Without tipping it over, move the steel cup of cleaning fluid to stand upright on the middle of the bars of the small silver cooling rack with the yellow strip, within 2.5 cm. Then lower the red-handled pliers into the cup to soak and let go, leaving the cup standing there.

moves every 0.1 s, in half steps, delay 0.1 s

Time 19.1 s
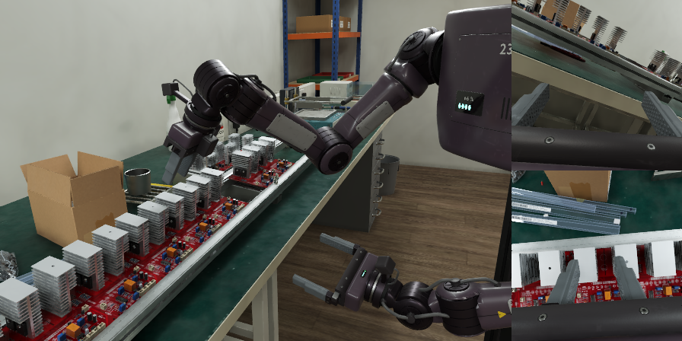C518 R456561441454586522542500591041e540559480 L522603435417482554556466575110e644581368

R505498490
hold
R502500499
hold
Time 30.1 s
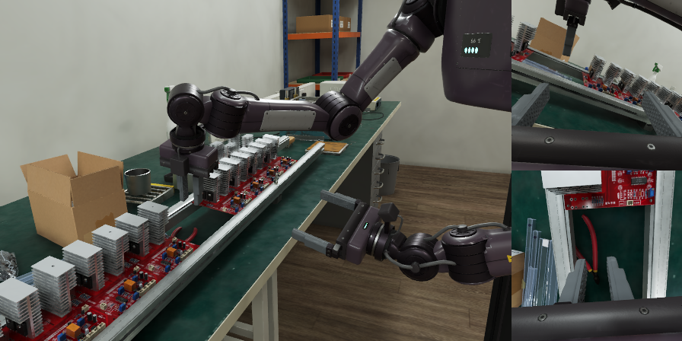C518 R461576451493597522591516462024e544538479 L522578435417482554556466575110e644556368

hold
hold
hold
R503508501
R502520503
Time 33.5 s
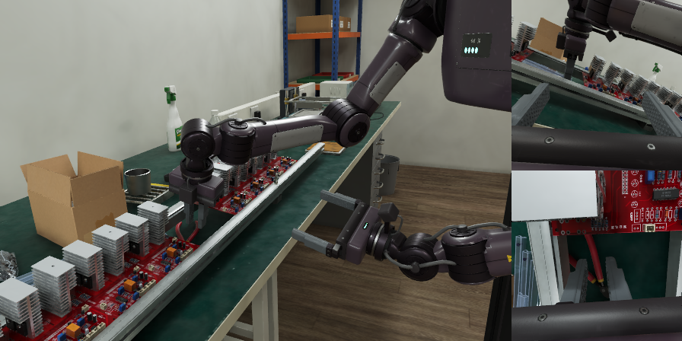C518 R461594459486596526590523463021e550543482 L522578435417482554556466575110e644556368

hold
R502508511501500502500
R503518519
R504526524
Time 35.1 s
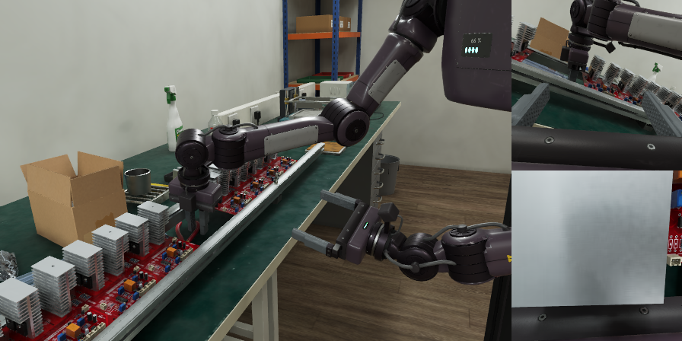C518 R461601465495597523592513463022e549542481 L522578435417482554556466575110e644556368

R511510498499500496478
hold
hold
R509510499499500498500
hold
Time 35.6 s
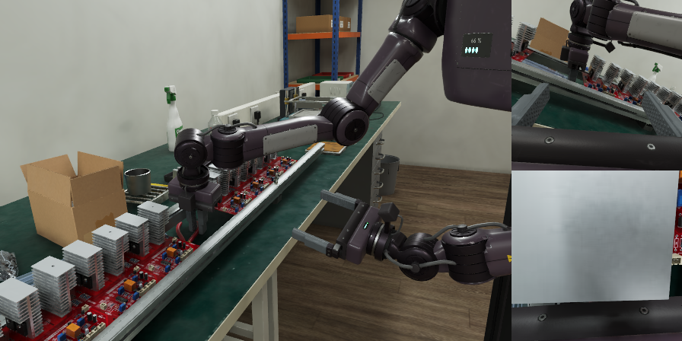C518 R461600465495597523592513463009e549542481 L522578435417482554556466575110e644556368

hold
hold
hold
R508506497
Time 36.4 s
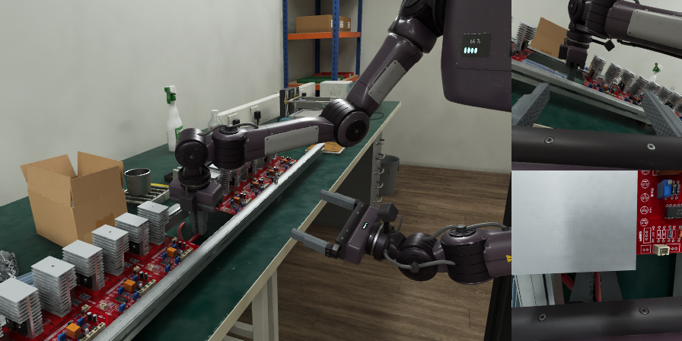C518 R463600460496597522592512463008e550542479 L521578435417482554556466575110e644556368

R521498455
R516498463
R512498471
R508498480
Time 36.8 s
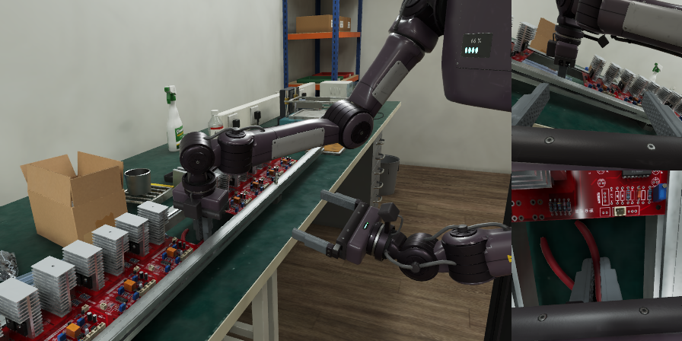C518 R466600452496597522592512463008e550543476 L522578435417482554556466575110e644556368

R507498488500500500520
hold
hold
hold
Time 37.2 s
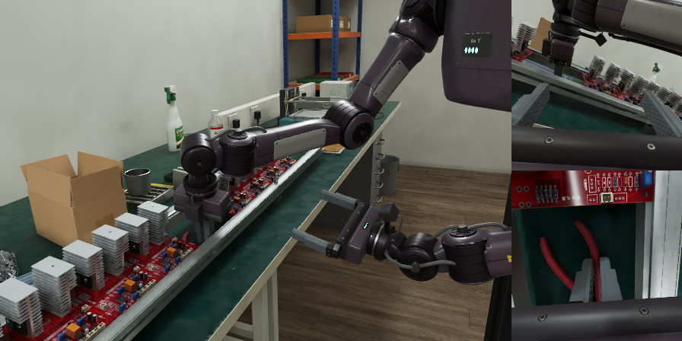C518 R467600450496597522592512463010e551543476 L522578435417482554556466575110e644556368

hold
hold
hold
hold
R504498502499496498500
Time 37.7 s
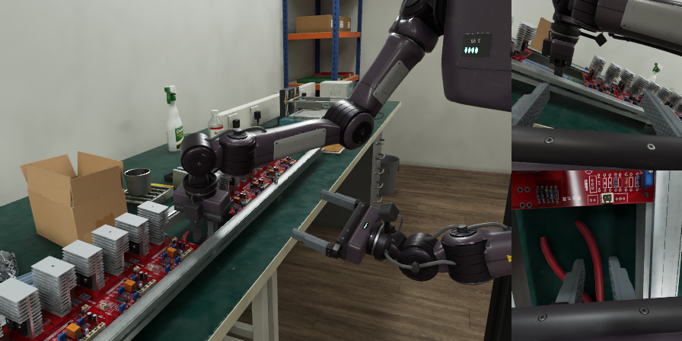C518 R467600450497597522592512463028e551543476 L522578435417482554556466575110e644556368

R506500506495492496500
R507502510491488494500
R508502512488486493500
R507502510490486492500
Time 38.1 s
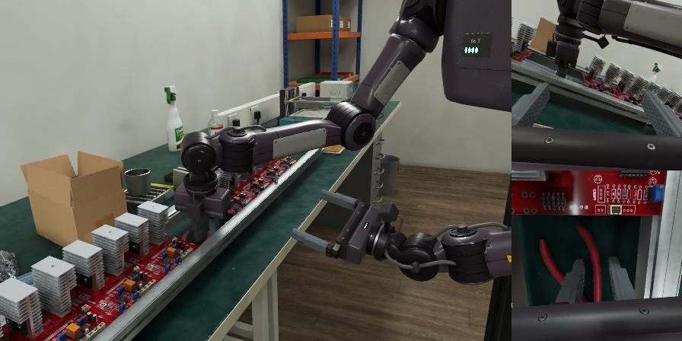C518 R468601452499599516595506470028e552544476 L522578435417482554556466575110e644556368

R505502508492488495500
R505504504496494498500
R504508502499498498500
hold
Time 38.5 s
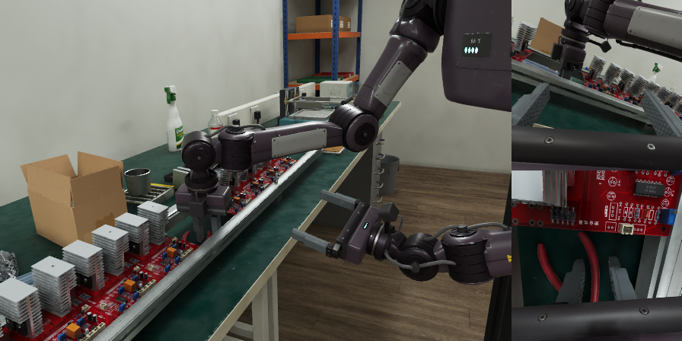C518 R468602454501599513597502476028e553545476 L522578435417482554556466575110e644556368

R502500499
R502500499500500500472
hold
hold
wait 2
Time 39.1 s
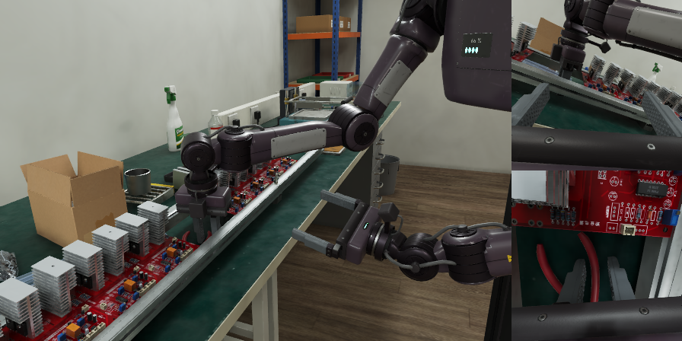C518 R468602454502599512597501476011e553544476 L522578435417482554556466575110e644556368

hold
hold
hold
R504492499500502500500
R508486497500508500500
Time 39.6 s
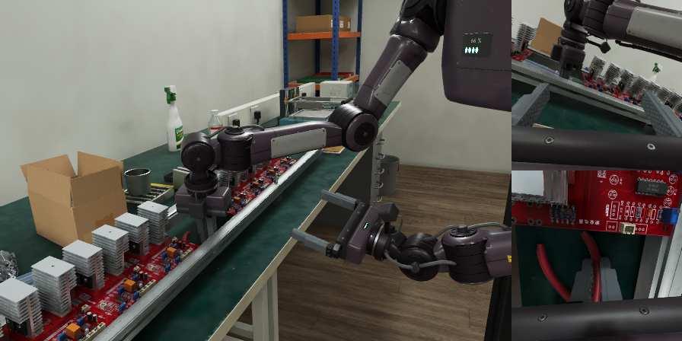C518 R468602453502599512597501475008e553545476 L522578435417482554556466575110e644556368

R512480492498516501500
R517474489498522501500
R515458490500518500500
R508444495502510499500
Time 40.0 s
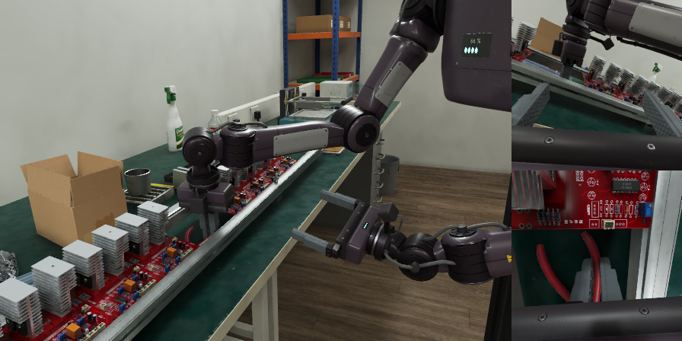C518 R471596452503599512593501462008e554545476 L522578435417482554556466575110e644556368

R503438498
R502438499e481488508
R501450502e484488508
R503464501e489490505
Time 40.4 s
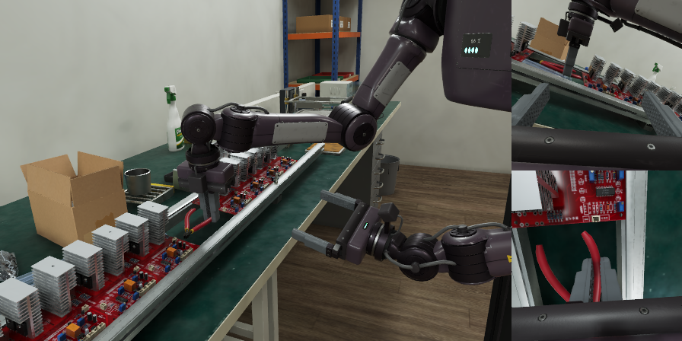C518 R471585451504599512592501461008e551544478 L522578435417482554556466575110e644556368

R502476499
R500484500
hold
hold
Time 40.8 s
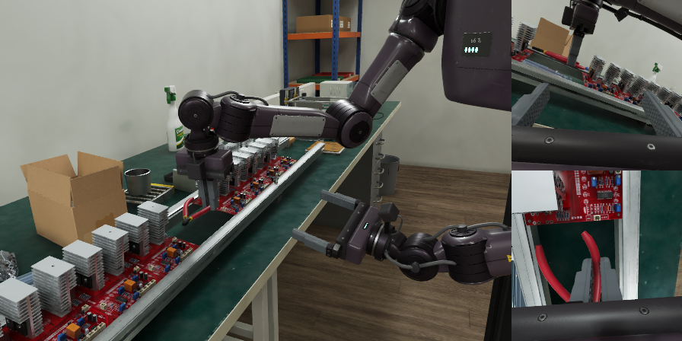C518 R471581452504599512592501461008e550543479 L522578435417482554556466575110e644556368

hold
R504486499499500503500
R503470498501498504500
R501454497499492510500
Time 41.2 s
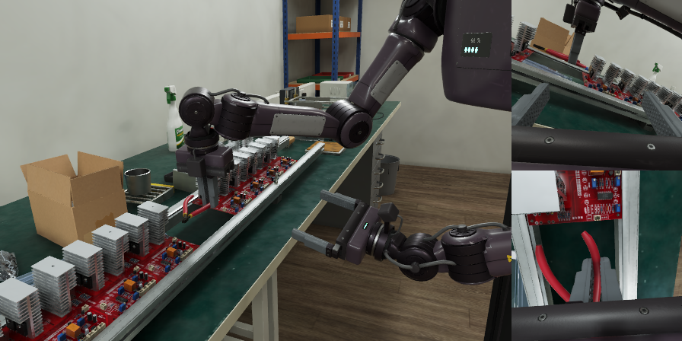C518 R471578451502599512592503461008e550543480 L522578435417482554556466575110e644556368

R497444499498484516500
R494452502497478521500
R491464501496476524500
R488476500496476524500
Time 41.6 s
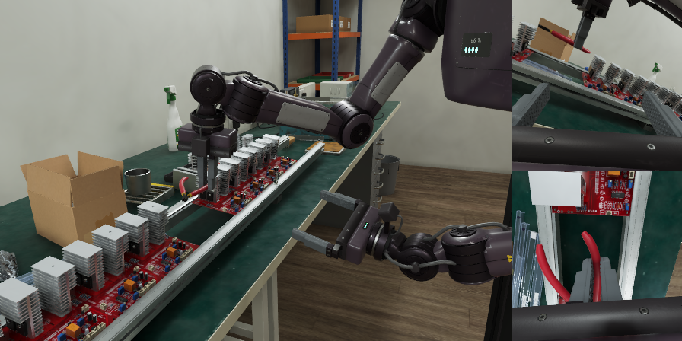C518 R469567452483598508596518478008e553545483 L522578435417482554556466575110e644556368

R487484499498476525500
R487490499498476525500
R487492502498476525500
R484492505500476526500
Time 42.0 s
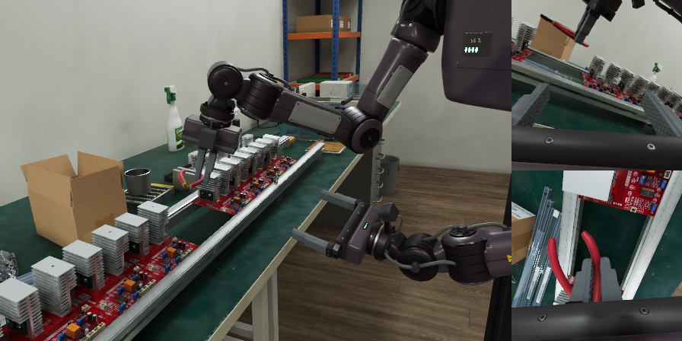C518 R466565452464593501593536495008e560549485 L522578435417482554556466575110e644556368

R482490512502474525500
R477488523506474524500
R471486533511476524500
R464484547515480523500
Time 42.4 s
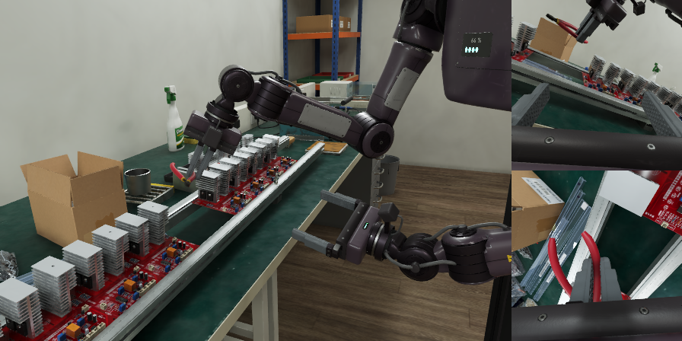C518 R460563457449586498585550513008e566552486 L522578435417482554556466575110e644556368

R458480561519482521500
R453480574524484518500
R448478584528488517500
R447476590531492515500e472480549
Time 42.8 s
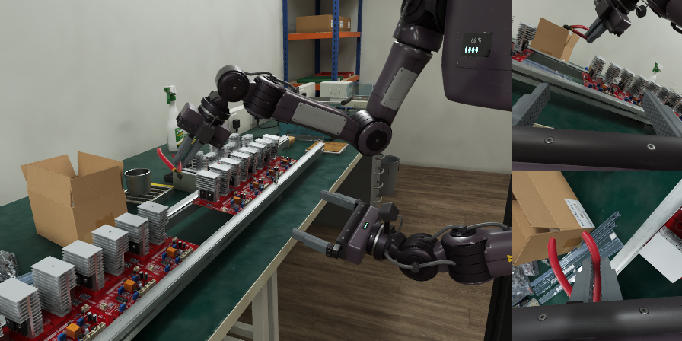C518 R449559472437578506574558533008e564551493 L522578435417482554556466575110e644556368

R448476592532496512500
R448474592533500510500
R449476593533500510500
R446478593533500510500
